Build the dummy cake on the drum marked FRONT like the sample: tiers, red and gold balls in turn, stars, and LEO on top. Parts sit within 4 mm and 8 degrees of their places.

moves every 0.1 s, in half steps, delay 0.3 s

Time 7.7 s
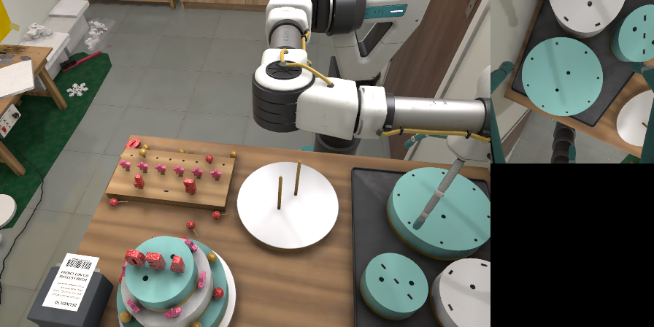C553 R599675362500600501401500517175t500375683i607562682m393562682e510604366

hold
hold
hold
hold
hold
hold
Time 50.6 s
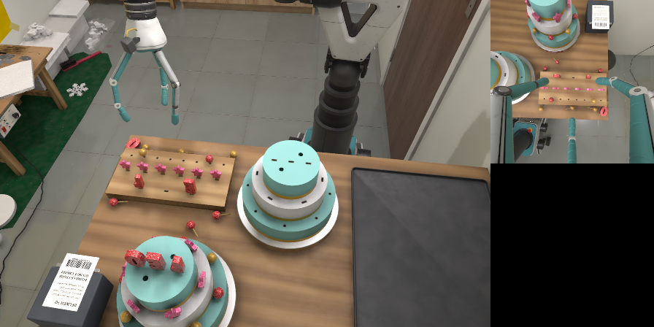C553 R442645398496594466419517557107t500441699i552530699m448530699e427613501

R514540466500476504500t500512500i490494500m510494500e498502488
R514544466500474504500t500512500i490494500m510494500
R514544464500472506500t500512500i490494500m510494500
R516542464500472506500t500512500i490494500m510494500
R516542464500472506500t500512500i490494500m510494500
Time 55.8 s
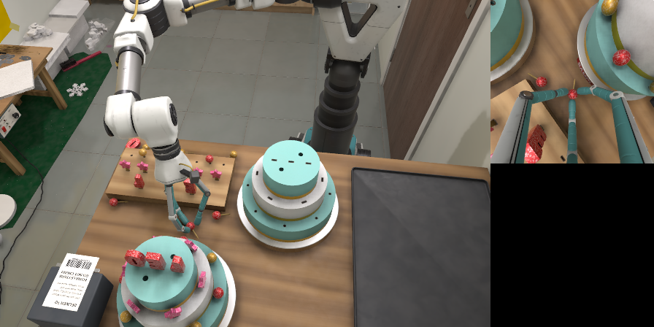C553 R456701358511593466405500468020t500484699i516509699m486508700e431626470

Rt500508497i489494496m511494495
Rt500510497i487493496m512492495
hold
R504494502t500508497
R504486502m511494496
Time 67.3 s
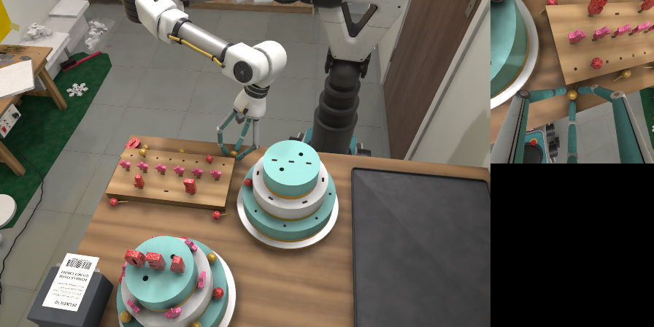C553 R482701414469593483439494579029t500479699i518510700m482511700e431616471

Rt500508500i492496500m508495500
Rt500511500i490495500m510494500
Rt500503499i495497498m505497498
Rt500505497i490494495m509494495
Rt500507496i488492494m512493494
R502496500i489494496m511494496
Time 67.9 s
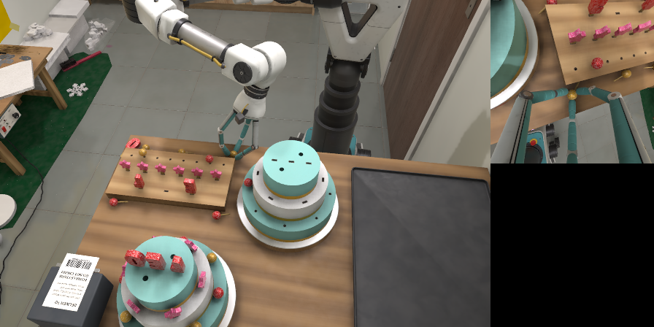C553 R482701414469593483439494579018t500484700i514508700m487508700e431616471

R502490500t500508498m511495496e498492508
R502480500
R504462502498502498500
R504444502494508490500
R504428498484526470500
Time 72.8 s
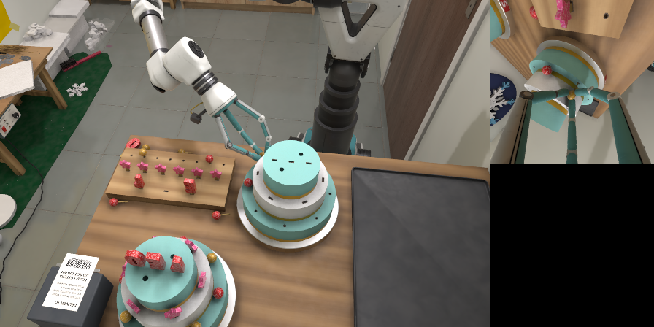C553 R502678393560563451558508581013t500486698i511506698m489506698e427623511

R504504502
R504504502
R504504502
Rt500507497
hold
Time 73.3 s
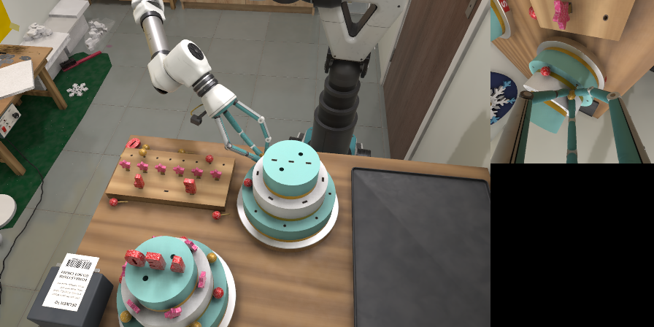C553 R501679393560562449558509581013t500486698i511506698m489506698e427624512

hold
hold
Rt500505498i495496498m506496498
Rt500502499i498499499m502499499
Rt500499500i501500500m499500500
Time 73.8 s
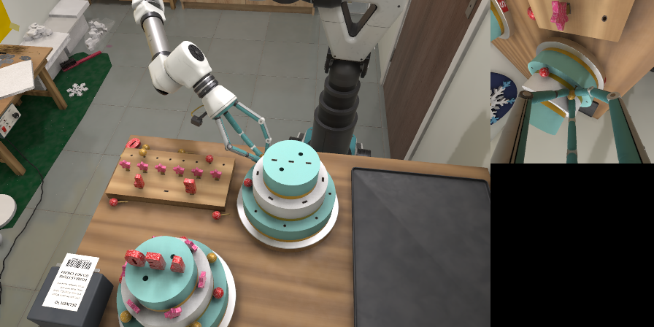C553 R502680393560562449558510581013t500486698i511506698m489506698e427624513

Rt500499500i501501500m499501500
Rt500498500i501501500m498501500
Rt500498500i502501500m498501500
Rt500497500i503501500m497501500
Ri502501500m498501500
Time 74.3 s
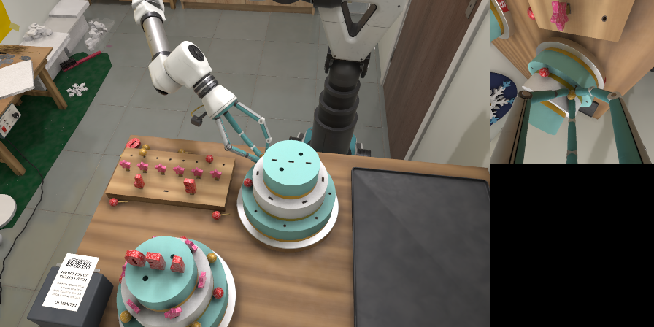C553 R502680393560562449558510581016t500484698i512507699m488506699e427624513

Rt500498501i503502500m497502500
Ri503502500m497502500
R502496502t500498502i503502501m497502501
R498494504t500498501m498502501
R494488508
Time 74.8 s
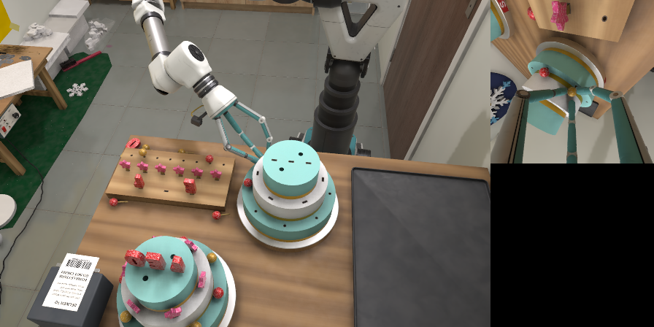C553 R502680393560562449558510581024t500481698i515508699m484508699e427624512

R484478516
R472470524504500500500
R444472524524500508500
R416482521548500518500
R388496513572502529500e489480410
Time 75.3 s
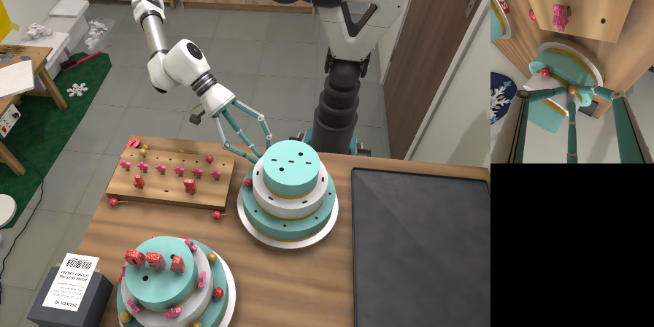C553 R500678394560562449558510581030t500478700i519510700m481511700e427623514

R372508507588504535500e491468368
R370520503592504539500
R382526503586504539500
R414534505564504532500
R448538508542504522500
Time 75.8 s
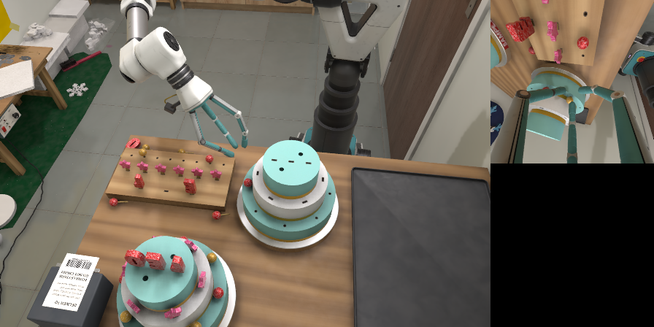C553 R482678399552581473559489580030t500478700i518510700m481511700e426621506

R476530508
R492516506510500506500
hold
hold
R502498500
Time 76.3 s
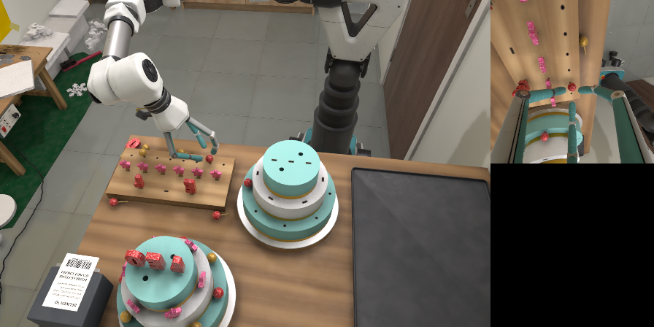C553 R464686402535593510565469570030t500478700i518510700m481511700e428617484

hold
hold
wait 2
R506508502
R508516502
R510524504
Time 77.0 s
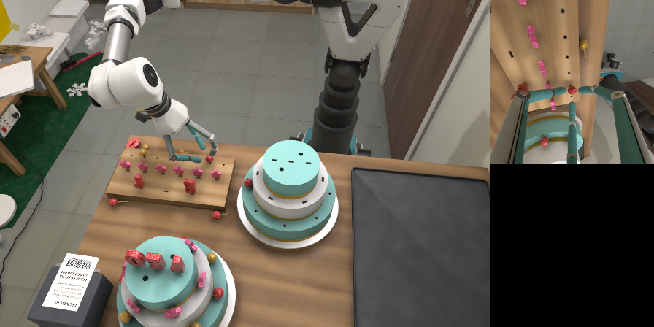C553 R463686402534593511565468569030t500478700i518510700m481511700e428617483

R512526504
R512522504
R510518504
hold
hold
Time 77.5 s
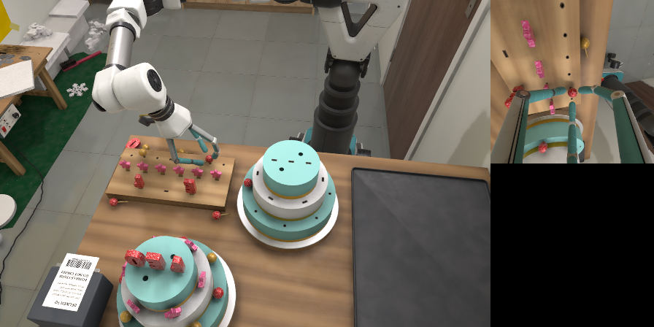C553 R464690402534593511565468569030t500478700i518510700m481511700e428618483

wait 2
Rt500506500i495497500m505497500
Rt500511500i490495500m510494500
Rt500503499i496498499m504498499
Rt500506498i491495497m509495497
Rt500508496i488493494m513493494
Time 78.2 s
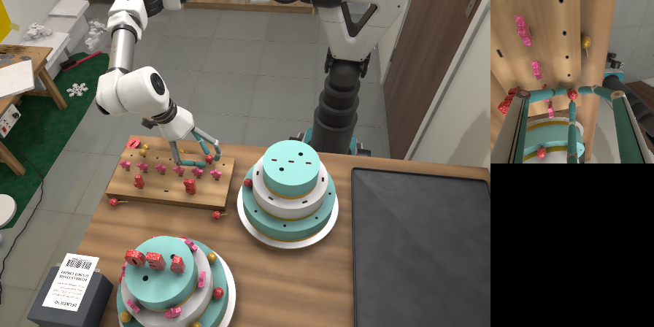C553 R465693403534593511565468569028t500480700i518510700m482510700e428618483

Ri488494496m512493496
R502490502i489494496m511494496
R502478502t500507498
R502460502
R504442504
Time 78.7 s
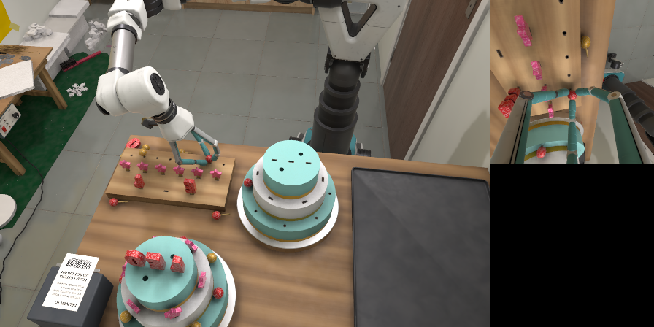C553 R465693403534593511565468569016t500486698i512507699m487507699e428618483

R506424494500498502500
R512408478500492502500e508468466
R524404444500482502500
R539410408500472502500
R555426378500466504500
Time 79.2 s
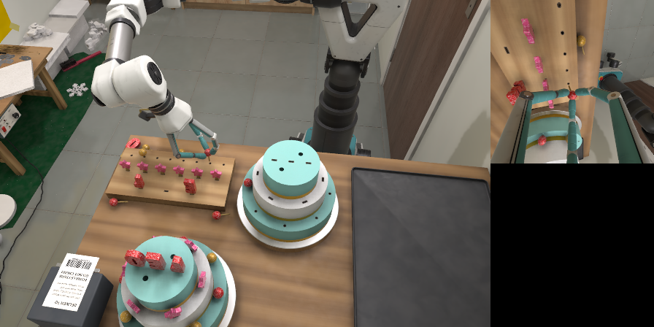C553 R465685403534594511565468569014t500487698i512506699m488507699e428617483

R567442361500462504500
R581458357500460504500
R593470359502460502500
R607480367502460502500
R617486375502460500500
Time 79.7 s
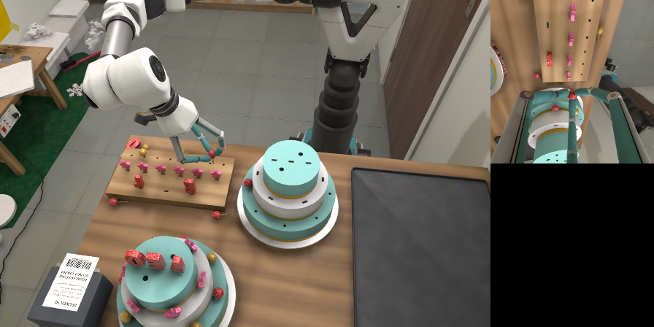C553 R472668385530594517551469580013t500487698i511506698m488507699e436608460

R627490385502460500500
R633496395502462500500
R627508415502466500500
R606526443500474500500
R576540473500482500500
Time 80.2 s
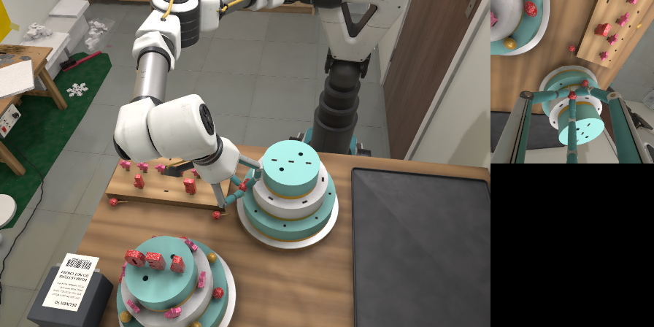C553 R493664358523593527527467591013t500487698i511506698m488507699e462606426

R544548500
R522542512
hold
hold
Rm509494497
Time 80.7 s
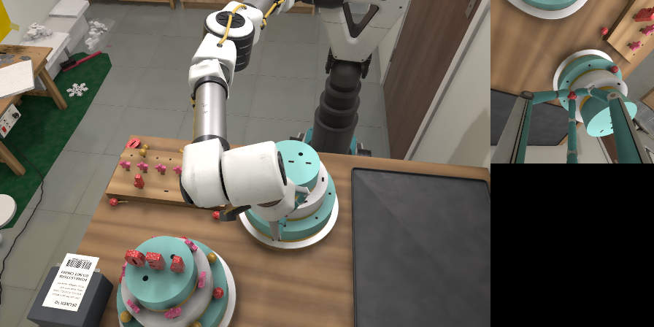C553 R512669346518593532510466593013t500487698i511506698m488507699e486609412

hold
hold
hold
hold
hold
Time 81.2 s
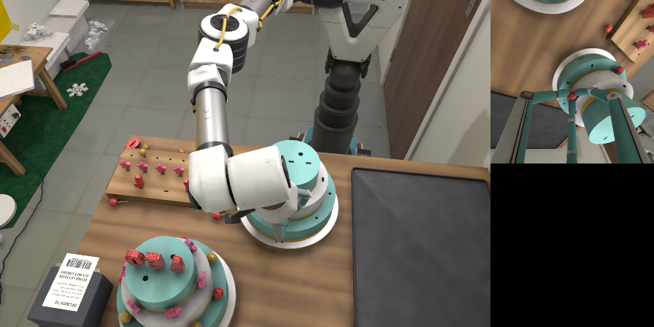C553 R513673347518593532509466594013t500487698i511506698m488506699e483611412

hold
R502500502
R500504502500500498500
R500508500
R500510500502500498500
R502508500502500498500
R504506502
R504504504
